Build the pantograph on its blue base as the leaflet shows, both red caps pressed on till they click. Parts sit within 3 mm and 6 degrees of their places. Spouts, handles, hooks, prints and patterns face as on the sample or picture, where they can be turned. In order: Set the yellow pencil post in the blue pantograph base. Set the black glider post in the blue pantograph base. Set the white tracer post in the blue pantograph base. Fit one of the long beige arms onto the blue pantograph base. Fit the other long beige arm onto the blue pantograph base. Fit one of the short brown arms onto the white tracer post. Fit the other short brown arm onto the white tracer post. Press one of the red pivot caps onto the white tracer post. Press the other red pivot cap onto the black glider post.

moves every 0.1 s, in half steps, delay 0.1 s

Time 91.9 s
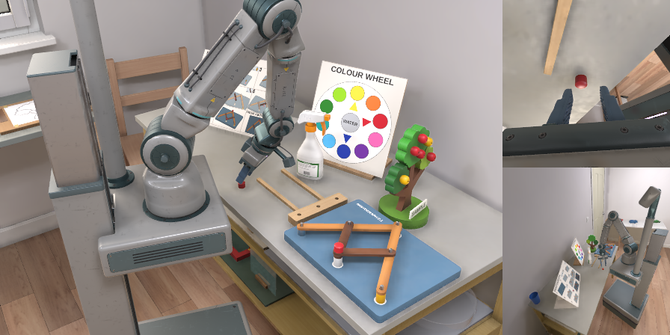C531 R490705572457587524450499413039e513574522

R492504512502502501500e507508504
Re504504501
R500500500
hold
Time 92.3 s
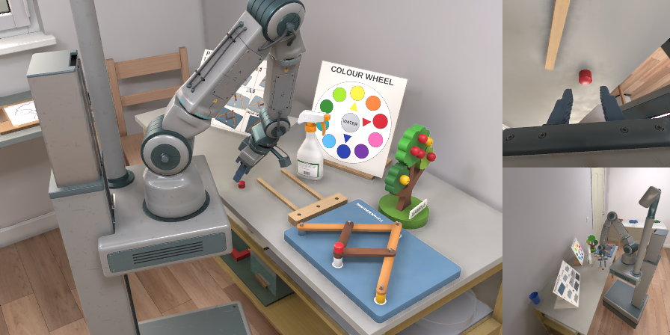C531 R489706573457587525449500414039e514575523

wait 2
R500510500
R500520500
R500528500
R500528500
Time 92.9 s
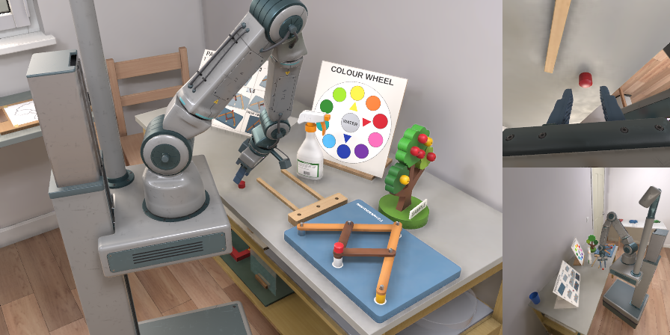C531 R489708573457587525449500414039e516576523

R501524498
R502516501
R502508501
R500502500
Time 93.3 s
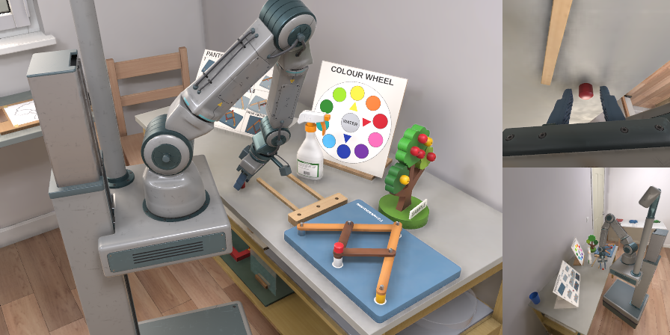C531 R489713573457587525449500414039e521581524

hold
R500500500500500500460
R500500500
hold
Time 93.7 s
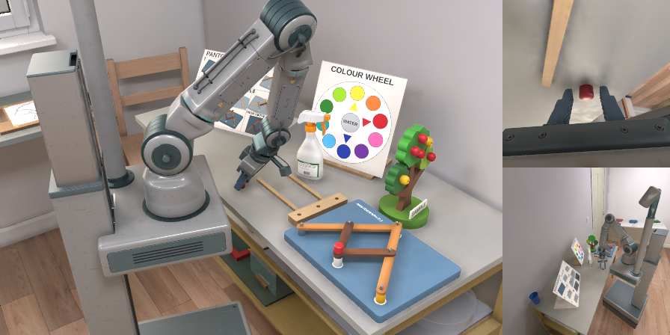C531 R489713573457587525449500414025e521581525

hold
R501498498
R506490495500502500500
R515480486500504500500
R534476468500510500500
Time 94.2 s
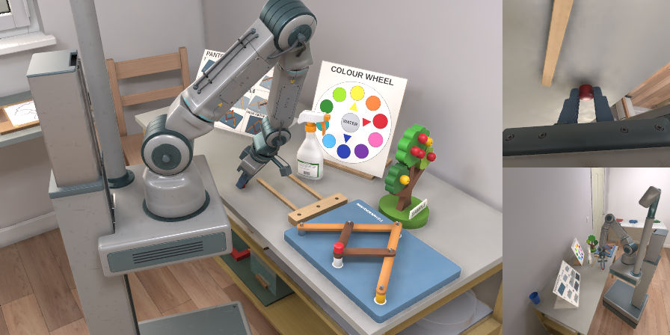C531 R489712573457587525449500414020e520580524

R556476450500516500500
R572478433500522500500
R578478427500524500500
R579478423500524500500
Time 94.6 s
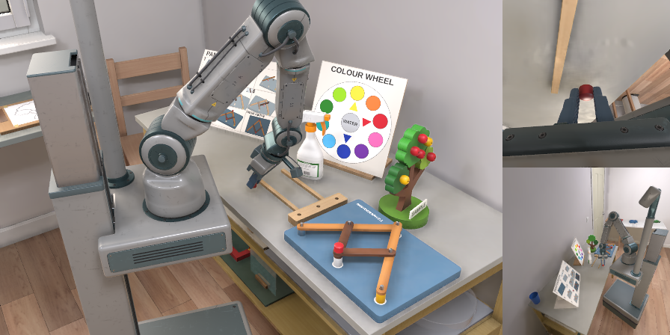C531 R499708564460587530440500420020e516576513

R579478423500524500500
R581480424500524500500
R582480426500524500500
R584482427499522502500
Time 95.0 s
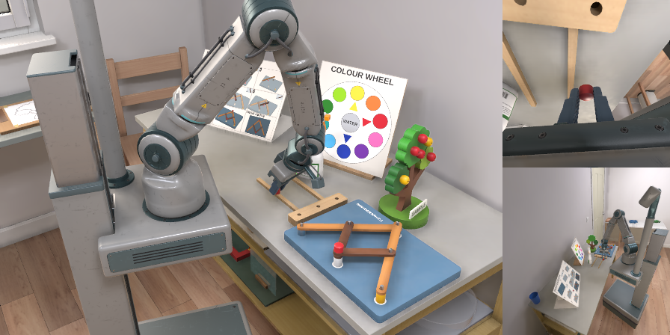C531 R516703548466586537427500431020e510572500

R584482427500522500500
R584482427500524500500
R584482427500524500500
R585482429500522500500e501514467
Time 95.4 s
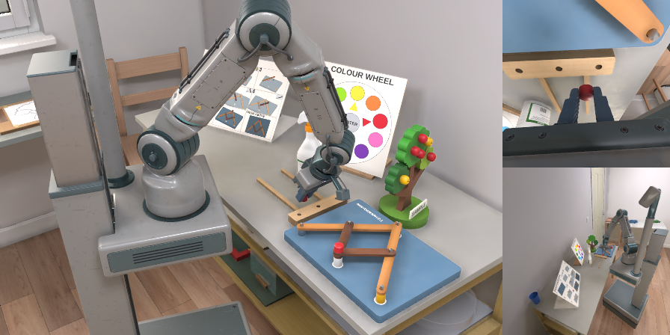C531 R533699533472586542417500444020e508572493

R587484430498522499500e505518468
R587486430498522499500
R589486430500520500500
R592488435500520500500
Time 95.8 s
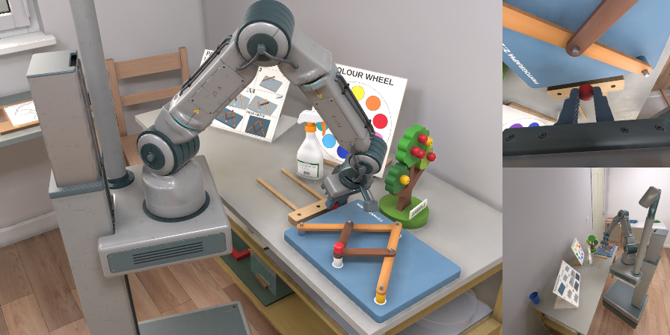C531 R551696519479587545409499458020e509576487

R597492441500518500500
R598494451501516498500
R595498461501512498500
R583500472500510500500
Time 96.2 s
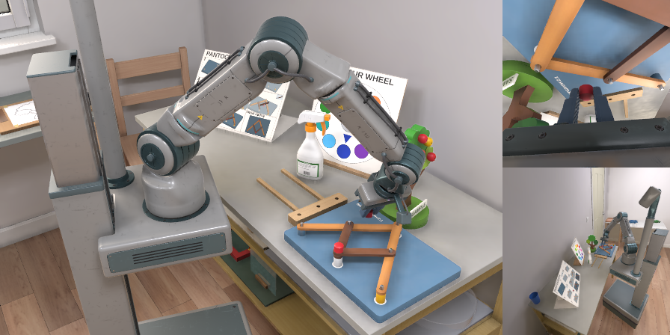C531 R570694506484586548405499470020e515583483

R568502482498506499500
R546504491498504499500
R530504496
R515504498501502498500
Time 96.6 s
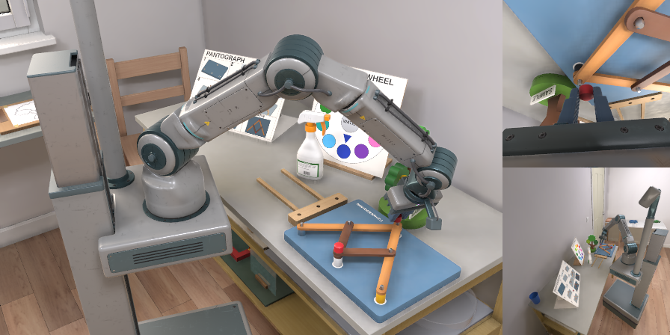C531 R584694502487587548403499475020e522591483

R504502499
hold
hold
hold
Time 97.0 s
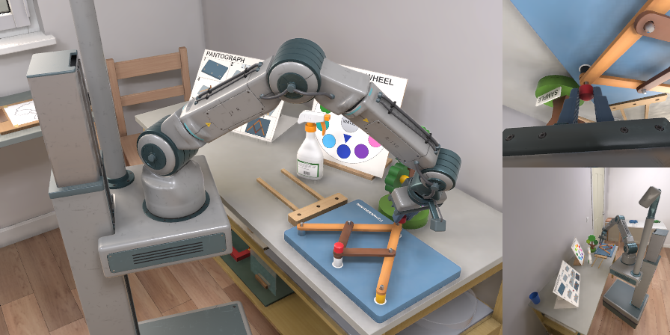C531 R586695502488587548403500475020e523592483

hold
R499502504
R498504508499500502500
R497506510
R497506510
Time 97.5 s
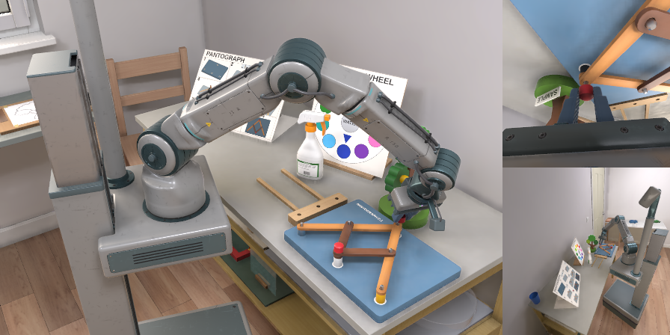C531 R586695503487587548403499475020e523592483

R498506508
R500504508
R500504508
R498506506
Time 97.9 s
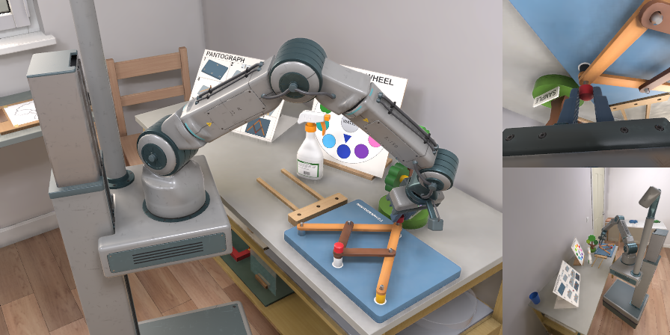C531 R586696505487587548403499475020e523592484

R499508504
R500510500
R500510500
R500510500
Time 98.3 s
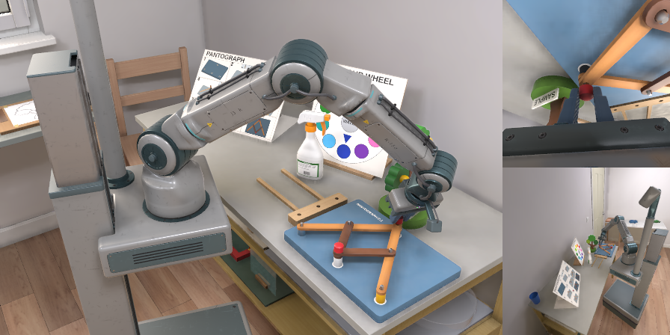C531 R585698505487587548403499475020e524593484

R500510500
R500510500
R499510502
R499512502
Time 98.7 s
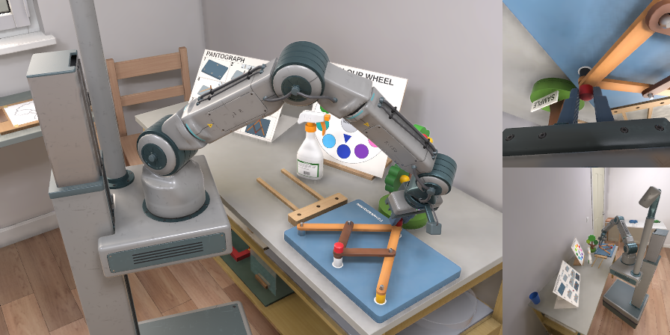C531 R585699505487587548403499475020e525594484

R499514502
R499512502
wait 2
R500506500
R500502500498500499520
hold
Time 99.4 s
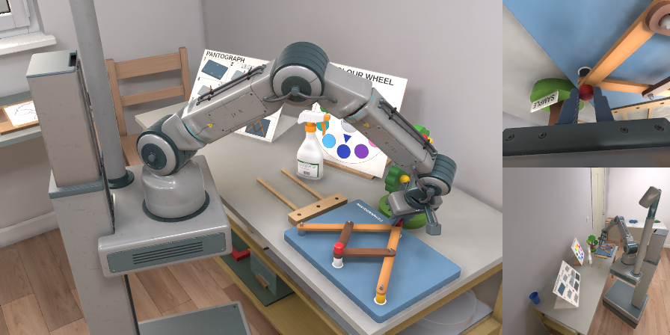C531 R585700505487587548403499475021e525594483

R500500500
hold
R501496498
R500484500502500501500
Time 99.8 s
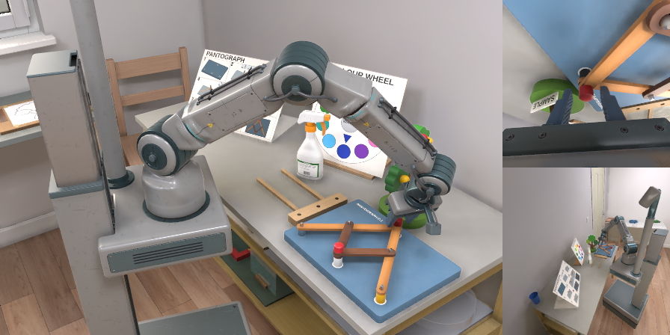C531 R585700505487587548403499475040e525594484

R501468496502500501530
R501452482
R504442464
R505432447e476482481
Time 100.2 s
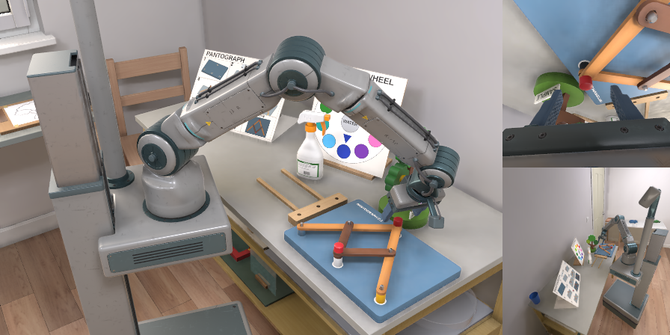C531 R586693503487587548403499475070e523591484

R505426439
R504432443
R505446454
R505464468
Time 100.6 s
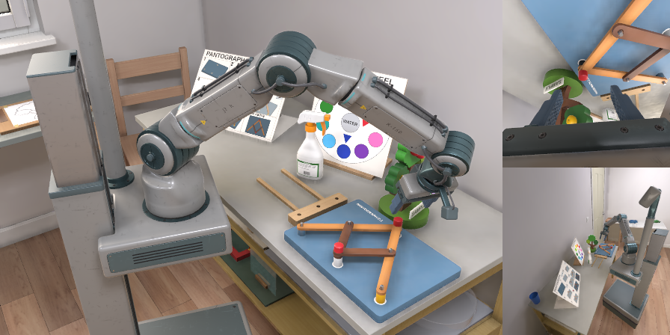C531 R587679491487586549403499475070e518588480

R502478478
R501490490
hold
hold
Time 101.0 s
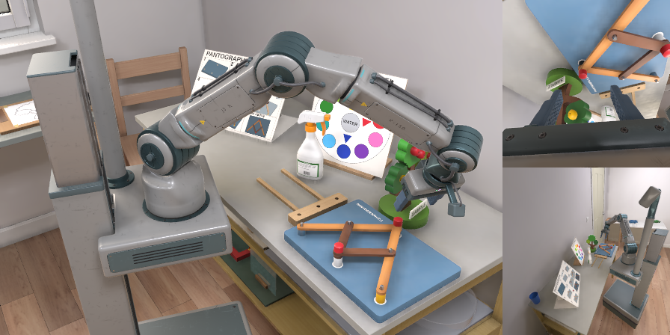C531 R587674487487586549403499475070e517587479

hold
hold
hold
hold
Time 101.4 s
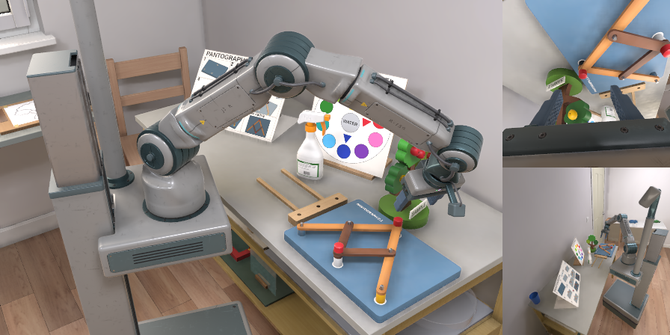C531 R588675487487586549403499475070e517587479

hold
hold
hold
hold
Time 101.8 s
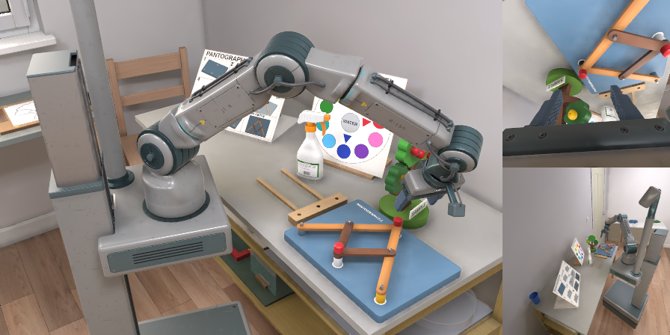C531 R588675487487586549403499475070e517587479

done
